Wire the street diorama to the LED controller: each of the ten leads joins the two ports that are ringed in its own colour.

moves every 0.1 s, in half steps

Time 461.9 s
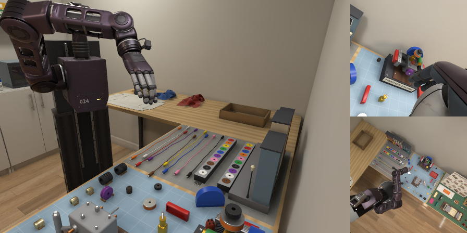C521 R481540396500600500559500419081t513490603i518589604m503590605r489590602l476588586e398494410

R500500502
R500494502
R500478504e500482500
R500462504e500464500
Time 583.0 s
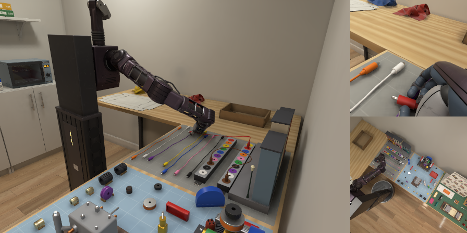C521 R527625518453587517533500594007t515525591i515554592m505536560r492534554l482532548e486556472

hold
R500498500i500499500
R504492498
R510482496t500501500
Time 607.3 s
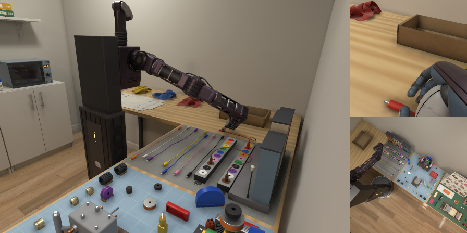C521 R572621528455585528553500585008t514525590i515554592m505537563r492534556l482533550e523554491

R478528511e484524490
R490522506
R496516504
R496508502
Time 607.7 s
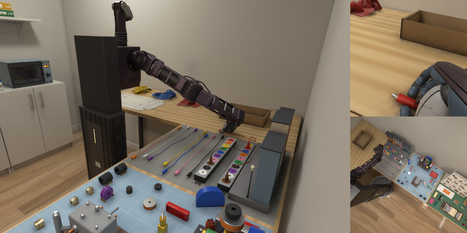C521 R570626529456585528553500585008t515525590i515554591m505536562r492534556l482533550e521558489

hold
hold
hold
Rt500505500i501495500
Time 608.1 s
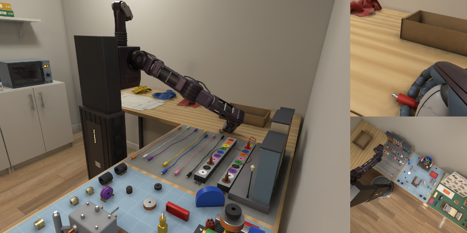C521 R570626529456585528553500585008t515525590i515554591m505536562r492534556l482533550e521558490

hold
hold
R498502502t500498500i500499500
Rt500501499i500497498m500500499r500500499l500500499
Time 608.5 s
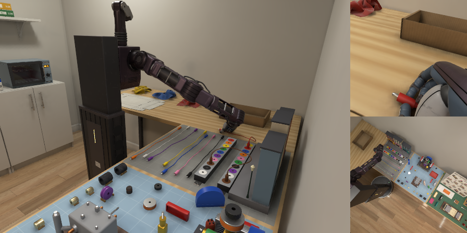C521 R570626529456585528553500585003t515528590i515550592m505536562r492534556l482533550e521558490

Rt500506497i501493496m500500497r500500497l500500498
Rt500509496i501491496l501500498
R498498500i501493496m500500497l501500498
R498496500t500509496i501492496m500500497r500500498l501501498
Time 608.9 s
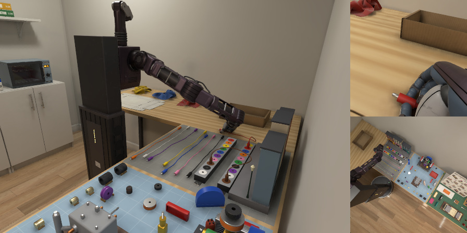C521 R570626528456585528553500585001t515529589i515548590m505537559r492534553l483533548e521558490

R498494500t500508497i501493497r500500498
R498492502t501504499i501496499m500500497r500500498l500500498
R496488502t501503499i501497499r500500498l500500498e496502496
R496482502m500500497r500500498e494500492
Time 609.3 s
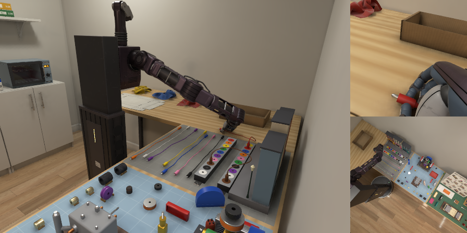C521 R570624529456585528553500585002t515529590i516549591m506537556r492534550l482533545e521558489

R496478500r500500498l500500498e496494490
R498478500m500501498l500501498e498490492
R498484502
Rr499501499
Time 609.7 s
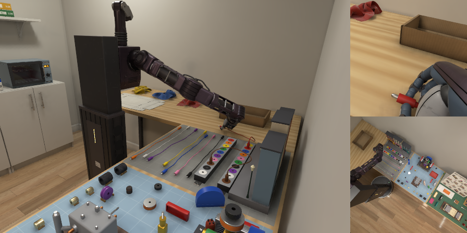C521 R570621528456585528553500585002t515529590i516549591m506537553r492534549l482534544e520556487

hold
hold
R498486496496500496500t501504498i500496498r500501499l500501500e496490490
R498470490492502490500t501505498i500495498e483480471
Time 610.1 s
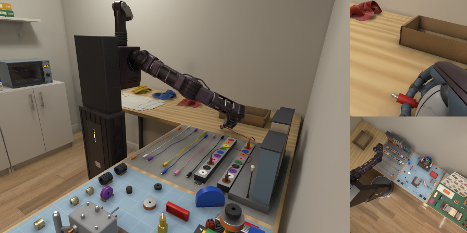C521 R570619528458587527553500585002t515529590i515549591m505538553r491535548l482535543e519555486

R499450484491504482500r500501499e465478455
R501438478487506478500e454484451
R503428472483506473500t501506498l500500499e451496454
R505422470481508469500t501507498i501493497e447504458
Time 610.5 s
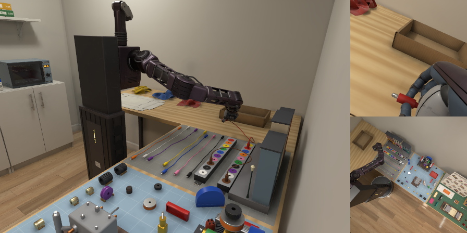C521 R571606522474595518557500582002t515529590i515549592m505538553r492536547l482535543e511552476

R507424466481508467500t501508497i502492496e449512466
R507430464479508467500t501509496i502491495e457518477
R507440462479508469500t501510495i502490494e462524485
R509448462477508469500t501511494i501489493e470530493
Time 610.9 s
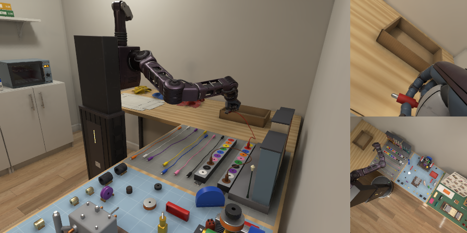C521 R573594515495600506561498579001t515529590i516548592m505538553r492536547l482535542e501555470

R509456462477508469500m500500499e476534499
R507460462477508471500e476522495
R507464460477508471500t503511495
R507468460475508471500t504507497i494494496
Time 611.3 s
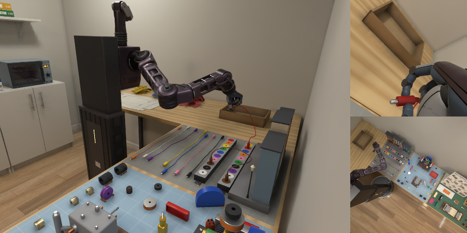C521 R576585505517598489565497576000t513530589i523546591m506538552r492536547l482535542e495560469

R507474462475510469500t505504499i494496498e474512493
R505482466475510471500e476528503
R503488468475508471500i499496498e474530503
R501498472475508473500i500496498e472528501
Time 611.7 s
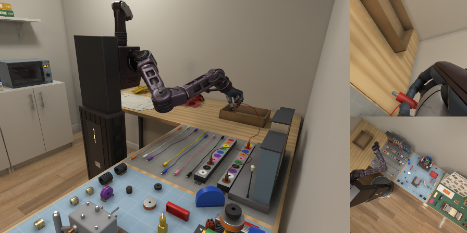C521 R578580496537587468570496571002t517529591i515548592m506538552r492536547l482535542e489564469

R499510474475510473500e470544511
R497520478473510473500e465552517
R493534484473510473500
R486548488473510473500
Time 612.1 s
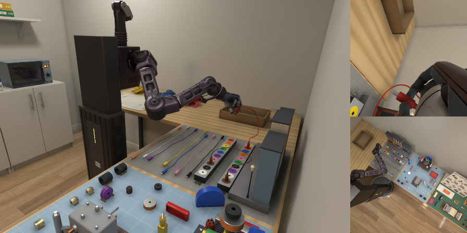C521 R577585490550570449574495567002t517529590i515549592m506538552r492536547l482535542e482573471

R484558492473510473500
R482568495471508473500
R484574497473508477500
R488574496479508481500
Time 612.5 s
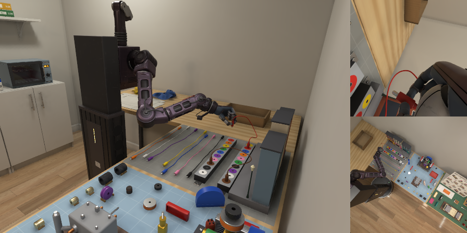C521 R574597488557552436577494563002t517529590i515549592m506538552r492536547l482535542e470587480

R494568496484506488500
R498554498492502494500t499505498
R502540498
R502526498
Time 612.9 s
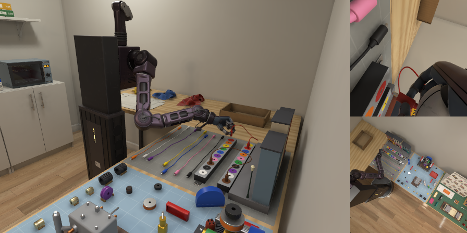C521 R574609487558544431578494562002t516529591i515549592m506538552r492536547l482535542e466595489

R500516498
hold
hold
R500498502
